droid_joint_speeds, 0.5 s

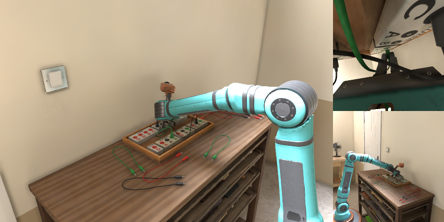R joints -14 8 105 -70 53 99, 830 23 61, 61 -61 -50, 71 71 1, 10. Base. Camera -187 695 632, 77 -48 -41, -54 -84 -1

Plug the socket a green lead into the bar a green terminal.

[0.00, 0.01, 0.00, 0.00, 0.01, 0.01, 1.00, 0.000, 0.000, 0.000]
